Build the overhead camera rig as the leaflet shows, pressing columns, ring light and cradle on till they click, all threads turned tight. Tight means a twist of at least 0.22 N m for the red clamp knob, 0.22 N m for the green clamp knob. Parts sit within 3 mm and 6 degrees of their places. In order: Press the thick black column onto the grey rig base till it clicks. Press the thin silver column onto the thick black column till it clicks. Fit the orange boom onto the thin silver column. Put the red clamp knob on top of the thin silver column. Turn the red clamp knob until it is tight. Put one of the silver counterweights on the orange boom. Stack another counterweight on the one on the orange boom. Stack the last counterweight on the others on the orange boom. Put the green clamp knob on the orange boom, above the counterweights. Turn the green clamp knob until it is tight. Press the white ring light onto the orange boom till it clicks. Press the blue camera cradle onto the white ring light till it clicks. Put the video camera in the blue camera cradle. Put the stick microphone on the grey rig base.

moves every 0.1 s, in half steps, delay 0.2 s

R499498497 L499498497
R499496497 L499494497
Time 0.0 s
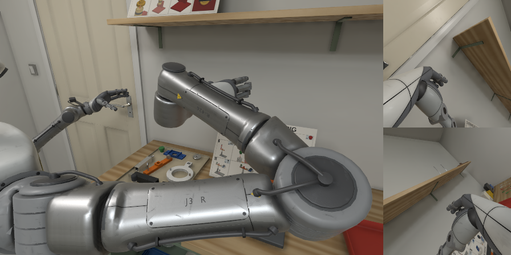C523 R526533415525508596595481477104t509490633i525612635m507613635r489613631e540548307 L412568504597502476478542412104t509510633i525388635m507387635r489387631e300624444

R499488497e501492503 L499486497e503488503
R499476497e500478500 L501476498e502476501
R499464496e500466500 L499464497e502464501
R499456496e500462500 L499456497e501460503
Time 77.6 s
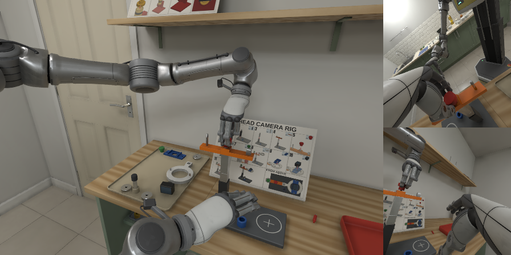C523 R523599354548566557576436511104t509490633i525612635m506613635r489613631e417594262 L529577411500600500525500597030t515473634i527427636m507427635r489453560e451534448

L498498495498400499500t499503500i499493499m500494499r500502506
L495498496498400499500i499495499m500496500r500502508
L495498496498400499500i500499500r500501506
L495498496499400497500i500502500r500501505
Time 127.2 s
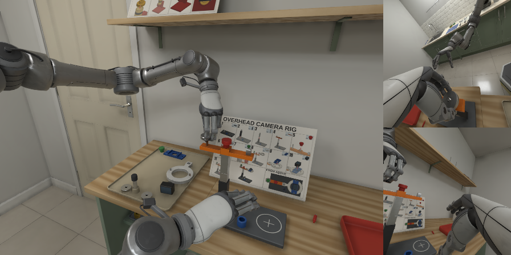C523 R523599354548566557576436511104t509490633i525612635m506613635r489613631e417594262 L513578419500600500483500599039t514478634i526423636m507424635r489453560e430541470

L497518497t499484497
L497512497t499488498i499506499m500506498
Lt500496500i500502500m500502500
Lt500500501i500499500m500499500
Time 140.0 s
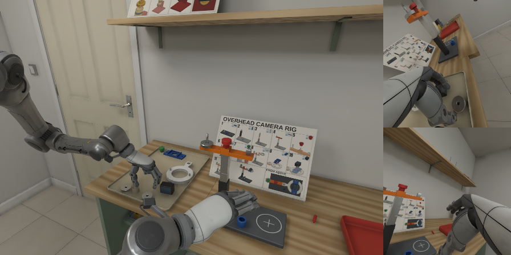C523 R523599354548566557576436511104t509490633i525612635m506613635r489613631e418594262 L452638431499600500400499500057t513486634i525413635m507412635r489456572e343595454

hold
L500484494t500501500i500499500m500499500
L501474492t500502500i500498500m500498500
L500488494
L499508496t500501500i500499500m500499500
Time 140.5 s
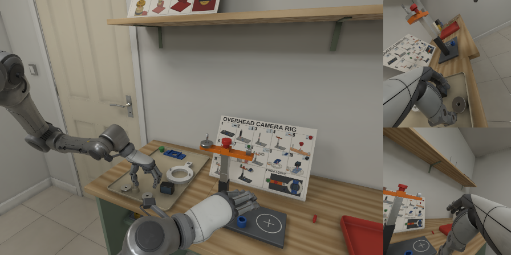C523 R523599354548566557576436511104t509490633i525612635m506613635r489613631e418594262 L453635430499600500400499500059t513486634i525412635m507412635r489456572e344595454

L499512497
hold
hold
L499498497
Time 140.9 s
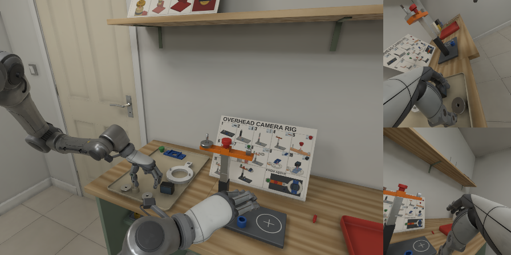C523 R523599354548566557576436511104t509490633i525612635m506613635r489613631e418594262 L453637430499600500400499500061t512487634i525411635m507411635r489456572e344596454

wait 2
L498518499499500497500
L499536497
L499548497
L499548497
L498540499
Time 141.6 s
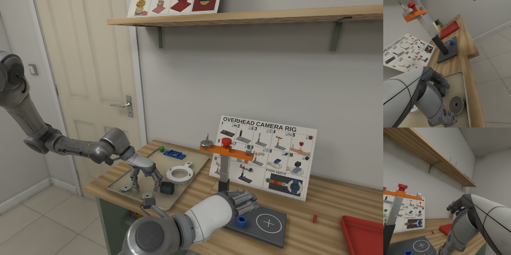C523 R523599354548566557576436511104t509490633i525612635m506613635r489613631e418594262 L453644430500600500400500500061t512487634i525411635m507411635r489456572e342597451

L498528499
L496514499
hold
hold
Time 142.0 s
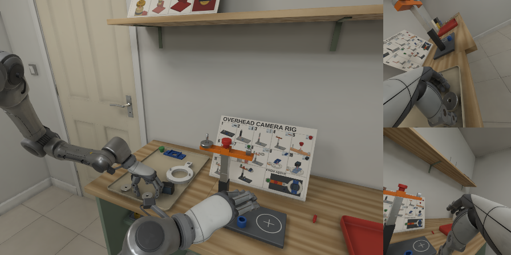C523 R523599354548566557576436511104t509490633i525612635m506613635r489613631e418594262 L453650430500600500400500500061t512487634i525411635m507411635r489456572e342598449

Lt500498500i500502500m500502500
Lt501495500i500505500m500505500
hold
Li500505500m500505500
L499502497t501495500i500505500m500505500
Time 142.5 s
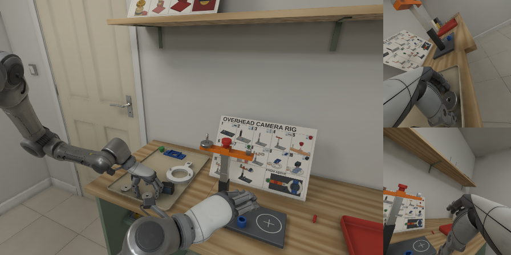C523 R523599354548566557576436511104t509490633i525612635m506613635r489613631e418594262 L453650430500600500400500500056t513486634i525415635m507413635r489456572e342598449

Li500505500m500505500
Li500505500m500505500
Lt501495500i500505500m500505500
Lt501495500i500505500m500505500
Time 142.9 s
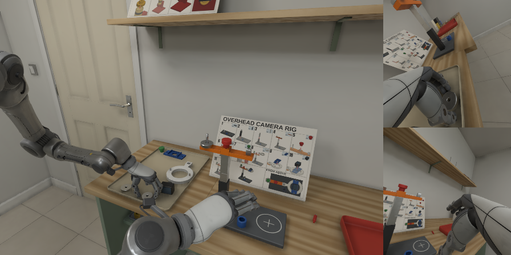C523 R523599354548566557576436511104t509490633i525612635m506613635r489613631e418594262 L453650430500600500400500500051t513485634i526418636m507419635r489456572e342598449

Lt501495500i500506500m500505500
Lt501494500i500506500m500505500
L496502499t501494500i500506500m500499500
Lt501494500i500507499m500498500
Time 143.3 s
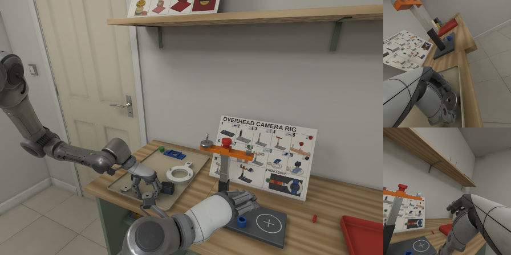C523 R523599354548566557576436511104t509490633i525612635m506613635r489613631e418594262 L453650430501600500400501500044t513482634i526420636m507424635r489456572e342598449

Lt500499500i500508499
Li500508500
Lt500495499i499503499m500503499r500500499
Lt501487498i499505499m500505499r500500497
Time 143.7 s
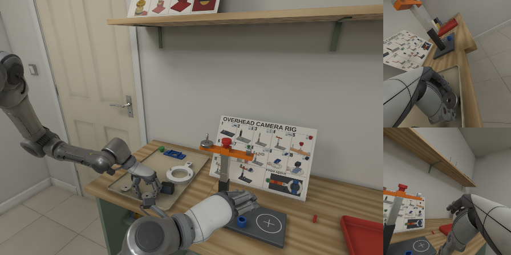C523 R523599354548566557576436511104t509490633i525612635m506613635r489613631e418594262 L453650430501600500400501500042t513482634i526425636m507422635r489456572e342598449

Lt502480497i499507498m500508498
Lt502481496i499508498r500500497
Lt501482497i499510498m499507498r500500497
Lt501482497m499508498r500500497
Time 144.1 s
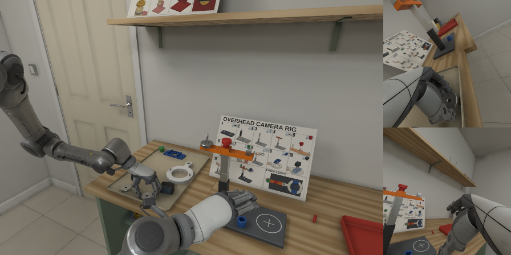C523 R523599354548566557576436511104t509490633i525612635m506613635r489613631e418594262 L453650430501600500400501500039t514479634i526424636m507424635r489456568e342598449

Lt501483497r500500497
Lt501482497r500499497
L496498499t501482497m500507498r500499497
L497478497500502500500t501482497r500499497
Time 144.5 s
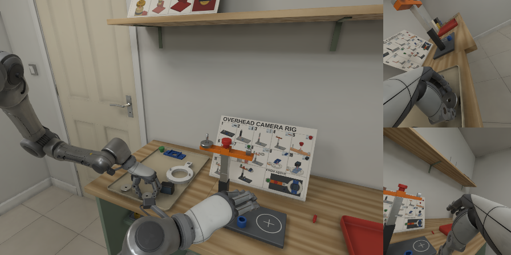C523 R523599354548566557576436511104t509490633i525612635m506613635r489613631e418594262 L453650430501600500400501500038t514479634i526425636m506425635r489456564e342598449

L501452498501504498500t501483497r500499497
L510424497503512491500t501482497
L516406495506522483500t501482497r500499499
L526402492505526479500t501482497r500499499
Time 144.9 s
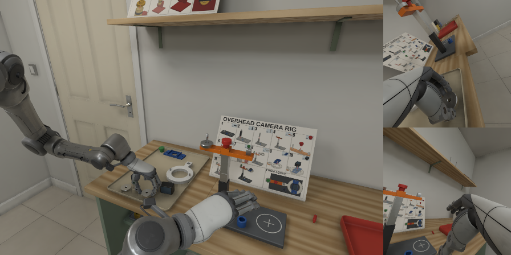C523 R523599354548566557576436511104t509490633i525612635m506613635r489613631e418594262 L455639429505600501400505507038t514479634i526425636m506425635r489454561e342596453

L533410490506528477500t501482496
L537416490510528476500t501482496
L540418488510528476500t501482496
L544416488512528479500t501483496
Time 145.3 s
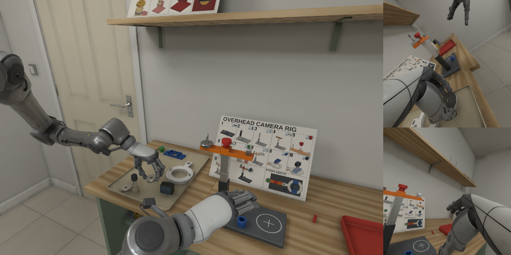C523 R523599354548566557576436511104t509490633i525612635m506613635r489613631e418594262 L462622428520598504405519525038t514479634i526425636m506425635r489454560e346589463

L549416487513528481500t501483496
L555412487512530485500t501483497
L560412487511532491500t501483497
L564412486511532499500t501483497
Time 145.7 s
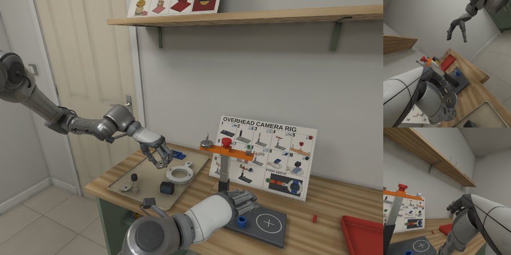C523 R523599354548566557576436511104t509490633i525612635m506613635r489613631e418594262 L473604426535594507416528547038t514479634i526425636m506425635r489454560e359580475

L567414485510532508500t501482497
L566418487507532515500t501482497
L565422489505530521500t500482497
L563426490505528523500t500483496e614400506
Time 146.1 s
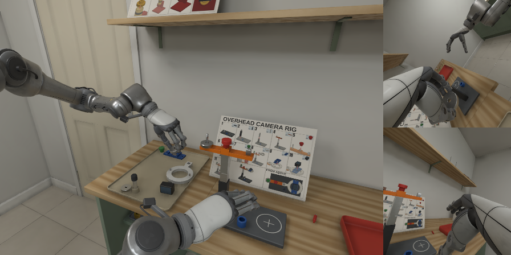C523 R523599354548566557576436511104t509490633i525612635m506613635r489613631e418594262 L490585423530595506430518570038t514479634i526425636m506425635r489454560e383557487

L561430489502528524500t500483496e608428487
L559436489500526525500t500482496
L557440488498526525500t500483497
L553450487497524522500t500483497
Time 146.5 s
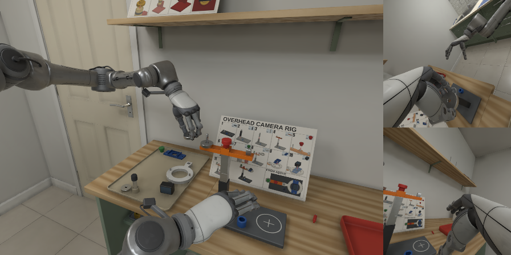C523 R523599354548566557576436511104t509490633i525612635m506613635r489613631e417594262 L502572421513599503444505583038t514479634i526425636m506425635r489454560e407539486

L549462487498522518500t500483497
L536486489498516512500t500483497
L522506491497510508500t500483497
L510518497499506504500t500483497
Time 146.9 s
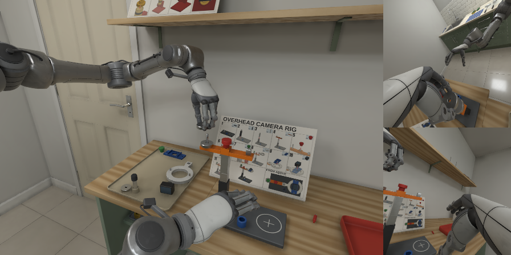C523 R523599354548566557576436511104t509490633i525612635m506613635r489613631e417594262 L512567419501600500456501590038t514479634i526425636m506425635r489454560e424536477

L500518500t500483497
L496512499t500483497
L497504497t500483497
Lt500483496
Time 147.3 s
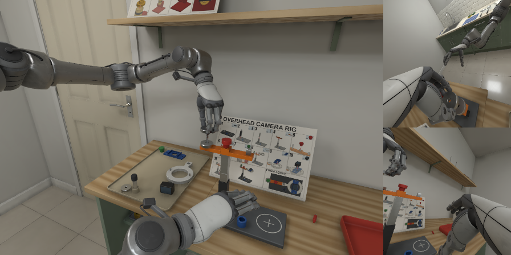C523 R523599354548566557576436511104t509490633i525612635m506613635r489613631e417594262 L513570419500600499458500591038t514479634i526425636m506425635r489454560e426538475

Lt500483496
Lt500483496
Lt500483497i498510497
Lt500483497
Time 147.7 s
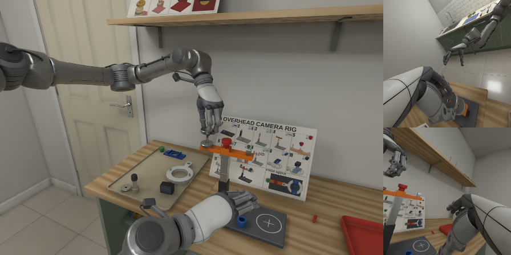C523 R523599354548566557576436511104t509490633i525612635m506613635r489613631e417594262 L513570419500600499458500591038t514479634i526425636m506425635r489454560e426538475

Lt500483497
Lt500482497
Lt500482497
L496494499t500482497
Lt500482496
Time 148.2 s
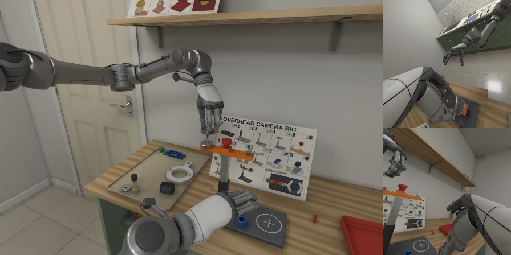C523 R523599354548566557576436511104t509490633i525612635m506613635r489613631e417594262 L513570419500600499458500591038t514479634i526425635m506425635r489454560e426538475

L497496497t500482496
Lt499482496
L498500495t499483497
L498504495501500498500t499483497
L498508495t499483497m501508497
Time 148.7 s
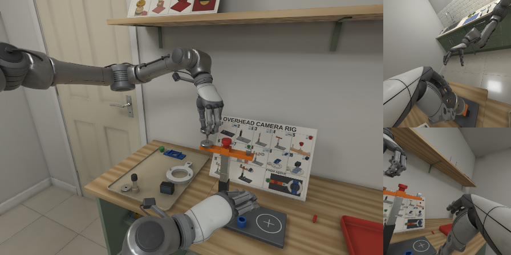C523 R523599354548566557576436511104t509490633i525612635m506613635r489613631e417594262 L513570419500600499458500591038t514479634i526425635m506425635r489454560e426538475

L498508495t499482496
L497506497t499482496
Lt499482496
Lt499482497m499507498
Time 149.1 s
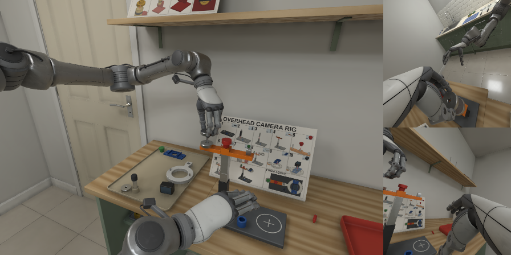C523 R523599354548566557576436511104t509490633i525612635m506613635r489613631e417594262 L513572418501600500458501591038t514480634i526425635m508425635r489454560e425539475

L497498497t499482497
Lt499482497
Lt499482496i499509498
Lt499482496
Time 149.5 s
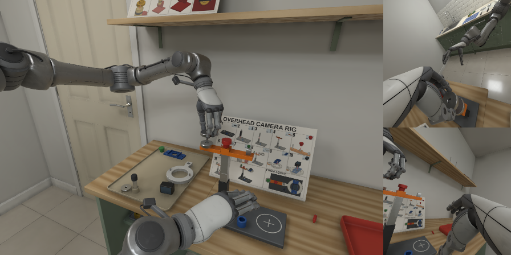C523 R523599354548566557576436511104t509490633i525612635m506613635r489613631e417594262 L513573418501600500458501591038t514480634i526425635m507425635r489454560e425539475

L498502499t499482496
L499512497t499482496
L497522497t499482496
L497526497t499482497
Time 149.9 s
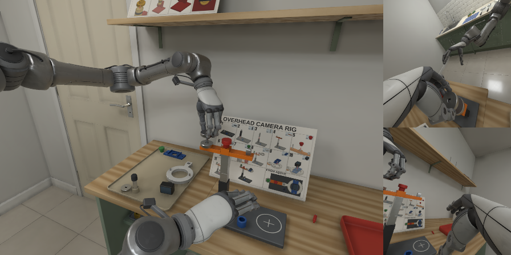C523 R523599354548566557576436511104t509490633i525612635m506613635r489613631e417594262 L513574418501600500458501591038t514479634i526425635m507425635r489454560e425540475

L496522499503500499500t499482497
L498514499t499482497
L497508497t499491499i499505499m500504499
Lt500500499i500500501m500501500
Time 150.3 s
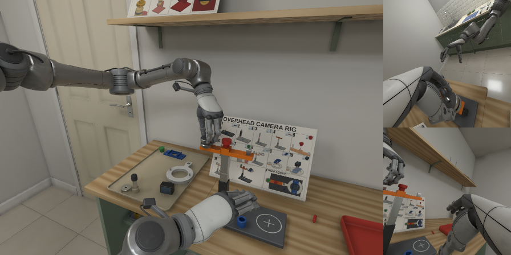C523 R523599354548566557576436511104t509490633i525612635m506613635r489613631e417594262 L513580418501600501458500591038t514479634i526425635m507425635r489454560e425542475

Lt500500499i500499500m500499500
Lt500500499
Lt500499500i500499499m500499500
Lt500500501i500498500m500498500
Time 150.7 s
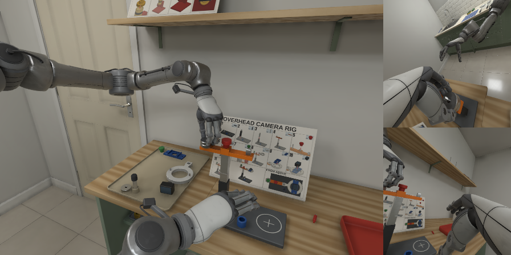C523 R523599354548566557576436511104t509490633i525612635m506613635r489613631e417594262 L513580418501600501458500591042t513481634i526424636m507424635r489454560e424543475

Lt499504500i500494500m500494500r500500501
Lt499508500i500490500m500490500r500502505
Lt499506500i499490500m500490500r500503507
Lt500502500i499494500m500494500r500503507
Lr500501506
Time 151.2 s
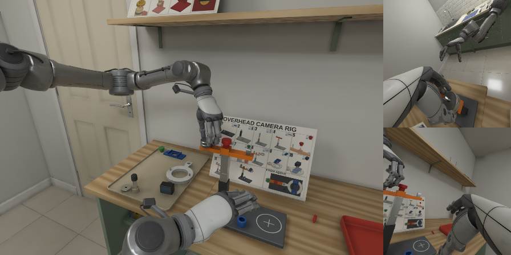C523 R523599354548566557576436511104t509490633i525612635m506613635r489613631e417594262 L513580418501600501458500591055t512487634i526416635m507416635r489455563e424543475

Lr500500504
Lt500499500
hold
Lr500500501
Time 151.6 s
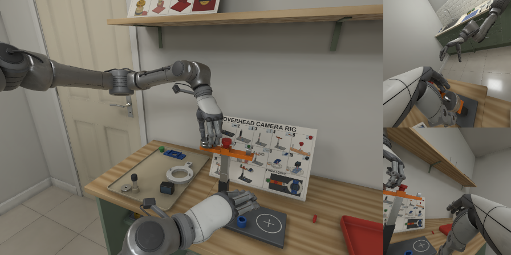C523 R523599354548566557576436511104t509490633i525612635m506613635r489613631e417594262 L513580418501600501458500591059t512487634i525412636m507412635r489457571e424543475

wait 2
L498472499
L493448502501496498500
L475434517501480492500
L452440536502462482500t500499500
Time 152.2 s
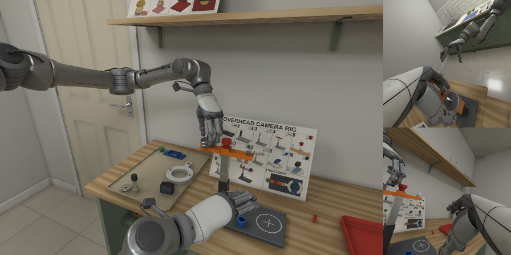C523 R523599354548566557576436511104t509490633i525612635m506613635r489613631e417594262 L512574419502600501455500589059t512486634i525412636m507412635r489457571e424540476

L429482554503448472500i500501500m500501500
L416530560501442466500
L413562548497444465500t500495500i500502500m500502500r500500499
L415580536493446466500t500499500i500501500m500501500r500499500
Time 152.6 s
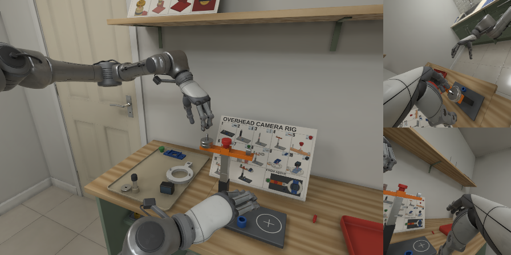C523 R523599354548566557576436511104t509490633i525612635m506613635r489613631e417594262 L498573431522597507426512566057t513486634i525413636m507413635r489457571e400536490

L414590529488446473500r500500501
L409596530486444480500t500501500i500501500m500501500r500500501
L404596528485444488500
L400596525482444496500t500499500
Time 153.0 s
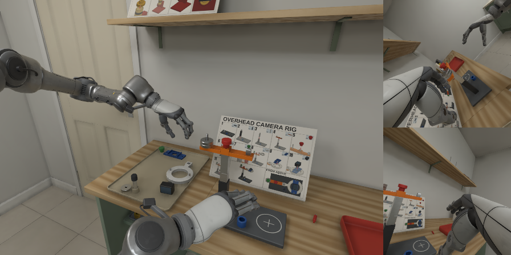C523 R523599354548566557576436511104t509490633i525612635m506613635r489613631e417594262 L483589437535593509411530535055t513484634i525414636m507414635r489456572e369562487

L400592520481446506500
L399592518480446514500i500501500m500501500
L398588513481448519500t500497500i500502500m500502500r500500499
L399582510483450524500t500499500i500501500m500501500
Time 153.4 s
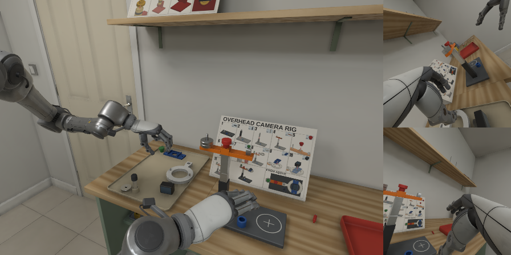C523 R523599354548566557576436511104t509490633i525612635m506613635r489613631e418594262 L459611442527596507405528488053t513484634i525415636m507415635r489456572e342585466

L404574507485454526500
L412564503487458525500
L423554503491464520500
L432544500494470517500
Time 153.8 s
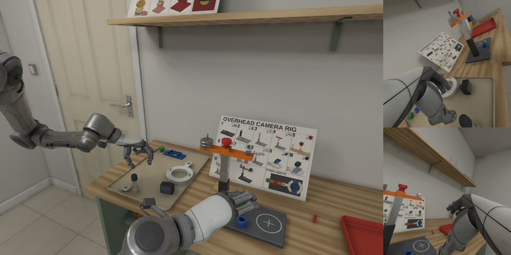C523 R523599354548566557576436511104t509490633i525612635m506613635r489613631e418594262 L439625444510599502411510456051t513483634i525416636m507416635r489456571e327592450

L443538499497476516500e474510464
L452532498498480512500e479506469
L469528498500486506500e485506476
L482526498
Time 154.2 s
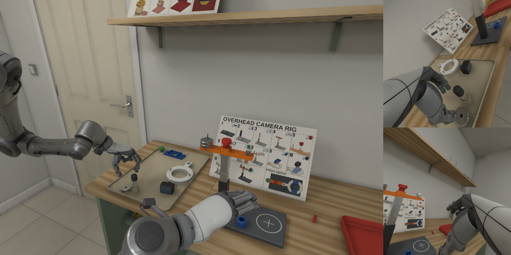C523 R523599354548566557576436511104t509490633i525612635m506613635r489613631e418594262 L428633444501600500419501441051t513483634i525416636m507416635r489456571e320594441

L492520497499498502500
hold
hold
L498498499
